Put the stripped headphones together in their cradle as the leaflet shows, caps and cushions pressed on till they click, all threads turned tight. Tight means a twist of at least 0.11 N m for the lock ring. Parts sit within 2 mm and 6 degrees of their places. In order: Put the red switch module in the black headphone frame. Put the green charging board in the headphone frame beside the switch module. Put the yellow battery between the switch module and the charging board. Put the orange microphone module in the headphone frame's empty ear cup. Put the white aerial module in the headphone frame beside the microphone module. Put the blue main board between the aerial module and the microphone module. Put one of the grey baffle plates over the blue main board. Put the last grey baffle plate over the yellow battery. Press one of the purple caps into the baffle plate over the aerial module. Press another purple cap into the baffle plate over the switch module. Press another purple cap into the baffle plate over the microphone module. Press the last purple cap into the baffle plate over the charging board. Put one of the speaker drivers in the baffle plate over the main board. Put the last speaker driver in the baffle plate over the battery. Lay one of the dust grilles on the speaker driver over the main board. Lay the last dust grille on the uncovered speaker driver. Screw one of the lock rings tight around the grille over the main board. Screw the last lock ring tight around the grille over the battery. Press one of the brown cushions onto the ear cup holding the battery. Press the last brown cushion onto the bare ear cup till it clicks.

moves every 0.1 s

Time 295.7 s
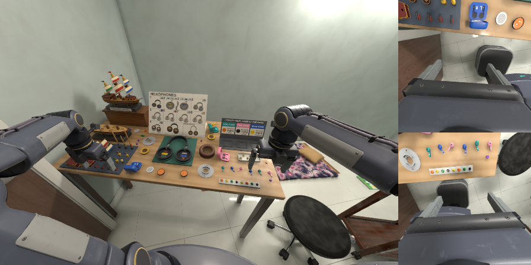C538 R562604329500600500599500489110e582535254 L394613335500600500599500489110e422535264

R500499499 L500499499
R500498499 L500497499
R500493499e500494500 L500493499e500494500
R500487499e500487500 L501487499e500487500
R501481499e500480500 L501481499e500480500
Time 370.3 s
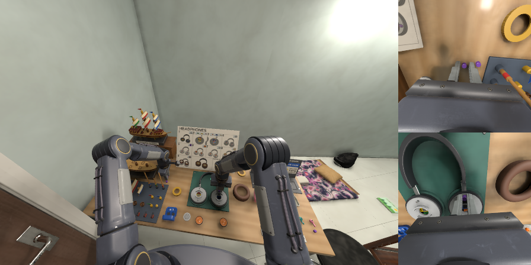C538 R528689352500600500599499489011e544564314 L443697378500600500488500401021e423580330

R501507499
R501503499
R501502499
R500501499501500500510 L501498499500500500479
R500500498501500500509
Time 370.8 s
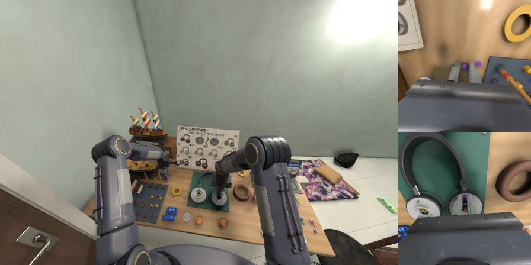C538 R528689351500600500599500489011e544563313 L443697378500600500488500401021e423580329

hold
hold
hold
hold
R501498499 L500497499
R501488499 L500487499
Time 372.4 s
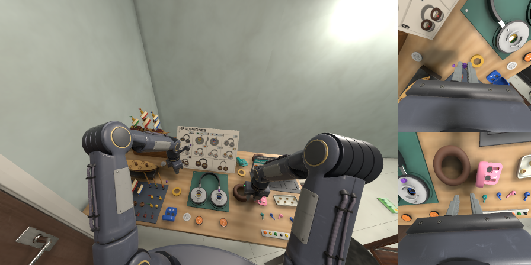C538 R571678333500600500599500489026e574550296 L467669368500600500559500419011e439557318

R562500473 L556516474500452500500
R561500474 L554516475500456500500
R561500474 L552517476500461500500
R561500473 L542519481500470499500
R560500473 L530519486500480499500
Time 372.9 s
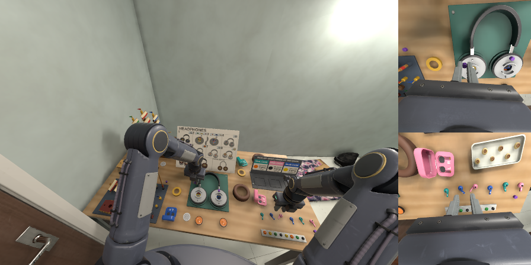C538 R603679320500600500599500489026e592551284 L493679356500600500598500479011e464557318

R561500473 L516517492500489499500
R560500474 L506514497
R560501474 L499509499
R556503475 L498504500
R544509479
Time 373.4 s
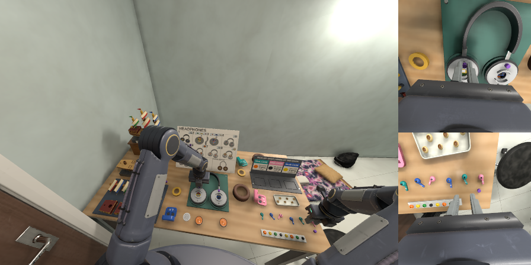C538 R634679308500600500599500489026e605555274 L498685355501600500599499489011e469561320

R533515485 L499500499
R516517493 L499500499
R505515497
R499509499
R499504499
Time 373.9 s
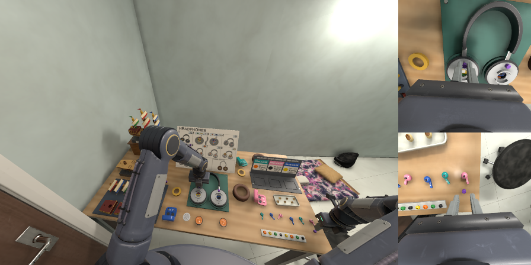C538 R643687304500600500599500489026e612562274 L498685355501600500599499488011e469561320

R499501500
hold
hold
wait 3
R498498499 L498500499
hold
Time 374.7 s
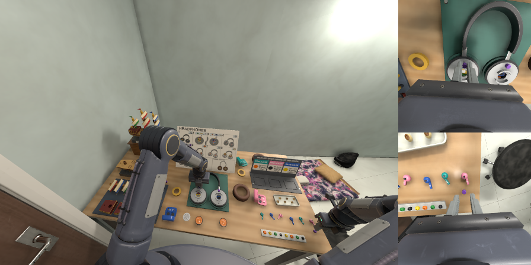C538 R643687304500600500599500489026e612563275 L498685355501600500599499488011e469561320

hold
L499499500
hold
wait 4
R498511500500501500500 L498502499500500501500
R498522500 L498504499
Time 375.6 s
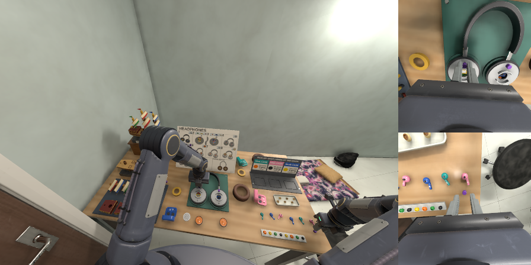C538 R643689304500600500599500488026e612563275 L497685355500600500599500488011e470561321

R498524499 L499507499
R499516499 L499509499
R499508499 L498509499
L498509499
R500500500 L499508499
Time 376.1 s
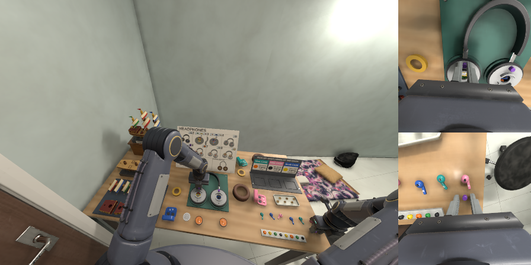C538 R643697304500600500599500488026e615569278 L497689355500600500599500488011e471564322

L499511499
R499500500499500500500
hold
hold
hold
R499498500 L499507498
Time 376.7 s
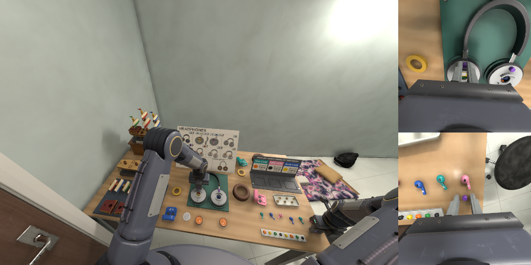C538 R643697305500600499599500488026e615570280 L497689356500600500599500488011e471564323

L499503498
L499502499
R499498499500500500474 L499501499500500500510
L499500499500500500509
R499499499
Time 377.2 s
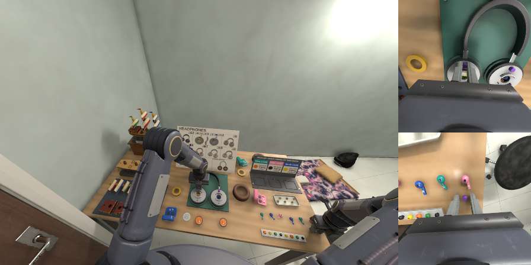C538 R643697304500600499599500488023e615569279 L497689355499600500599501489011e471564322

hold
hold
hold
R499497499 L499498499
R499486499 L499488499
R497473500 L497478500500499500500
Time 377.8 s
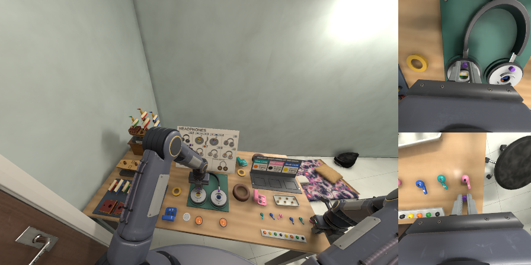C538 R643695304500600499599500488011e614568278 L497687355499600500599501488020e470563321

R487464503 L486473505500496500500
R473463506 L473475512500492500500
R457472510 L458478520500487499500
R443484514 L449479525500483499506
R436494516500500500500 L443481527500480500500e465495500
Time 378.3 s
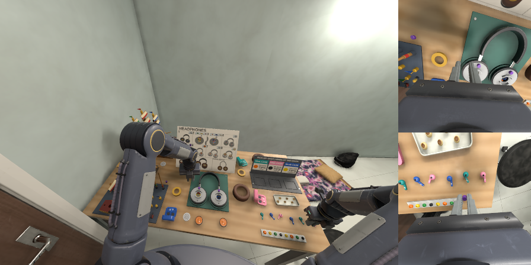C538 R627680308500600499599500488011e602554276 L482675362500600500600500506020e458556318

R435498517 L444483527500479501500
R436499516 L446488527500480500500
R436499515 L450496524500483500500
R436499516 L460509519501487500500
R435500516 L472522512501490500500
